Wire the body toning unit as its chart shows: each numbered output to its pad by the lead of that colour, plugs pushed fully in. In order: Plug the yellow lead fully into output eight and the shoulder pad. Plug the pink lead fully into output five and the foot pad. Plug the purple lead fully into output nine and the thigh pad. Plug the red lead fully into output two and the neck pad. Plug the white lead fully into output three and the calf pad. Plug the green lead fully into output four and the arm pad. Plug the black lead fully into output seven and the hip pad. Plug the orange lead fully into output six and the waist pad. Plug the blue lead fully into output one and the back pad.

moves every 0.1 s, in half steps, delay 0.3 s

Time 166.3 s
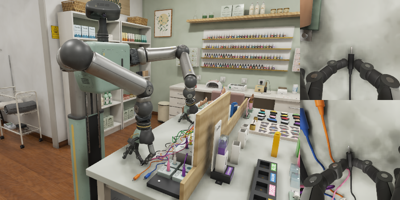C513 R494615454500600500413500550006t500488645i523588640m500511646r477588640e441504421 L573615587521591536586500449010t500516644i523411639m500488645r477410639e553500614

Lr500498498
R487498500500504500500 L487498505496494500500i500501500r500500499
R467498500500512500500 L468498512490486502500i500501501r500497498
R445498499500520500500 L452498518482478505500t500498500m500502500e488494556
R428498498500526500500 L442496522478474505500i500499500
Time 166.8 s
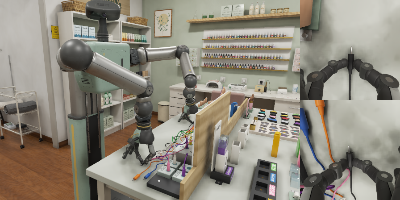C513 R494615454500600500413500550006t500488645i523588640m500511646r477588640e440504420 L572615587521591536586500449008t500515644i523410638m500489645r477408638e552500615

R420498496500530500500 L436496524477472507500m500502499
R421500499500530500500 L438498520477472507500t500498500m500503499e467526595
R422500497500530500500 L437498522477472507500e461532590
R422500497501530503500 L435498521480474506500t500498500e458524582
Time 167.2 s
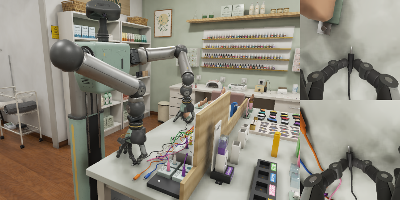C513 R482615454500600500423500563005t500488644i523588640m500511646r477588640e428505416 L562614590513596526593497464006t500514644i523410639m500490646r477406637e548500631

R424500498497528507500 L431498506489476504500
R430500499491524516500 L430500490504480502500t500497499
R442502498485518524500 L431502473516486503500
R453504498482512529500e576492513 L434502461525490503500e561490363
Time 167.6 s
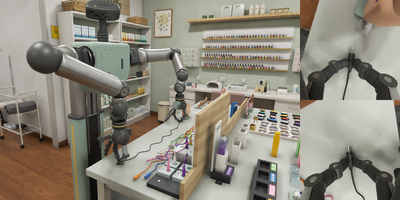C513 R465615453499600500439500579005t500488644i523588640m500511646r477588640e415506414 L548614594504599512599498485005t500513645i523409638m500491645r477406636e541505647

R460504501482510529500e585494517 L441502462526492501500e552490348
R464502501485508528500e582494522 L448502470522492501500m500503499e532496372
R470502504488504521500e562494518 L462502483515494500500t500497499i500501501
Re533498511 L481500493i500502501m500504499r500500499
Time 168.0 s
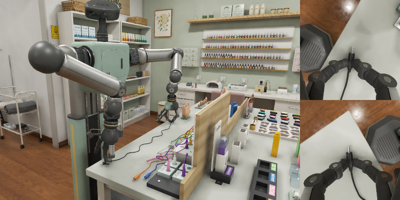C513 R453615453482598489449500586004t500489644i523588640m500511646r477588640e427505416 L533614588502597526600499495004t500512644i523409638m500491645r477406636e551504622

hold
Lr500501500
Li500502501m500503499
R494502504501500503500 L494502504
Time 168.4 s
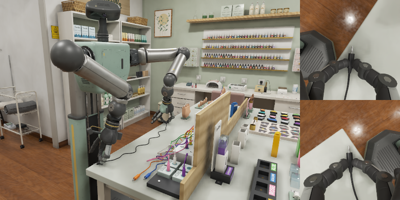C513 R448615453470594483452500588004t500489644i523588640m500511646r477588640e435504418 L528614585501594535600499498004t500512644i523411639m500491645r477407637e553504611

R482502510498500504500 L487502509502500501500
R475502515498500504500t500502500i500499501m500494498r500499501 L482502511504500502500
R475502517498500504500 L479502512504500500500
R480502515493500501500e532498512 L482502511505500494500e501502465
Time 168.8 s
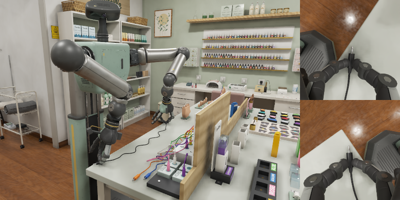C513 R448615453470594483452500588004t500489644i523588640m500511646r477588640e435504418 L527614585501594534600499498003t500512644i523412640m500491645r477411640e553504611

R491506511483500499500e565492530 L489504506507500484500e503494431
R497510507474500499500e595496548 L493508501511500476500e500494394
R497514507471502502500e611504566 L496514500516498474500e491504371
R498518508472504509500e612510578 L496518500521496479500e480510366
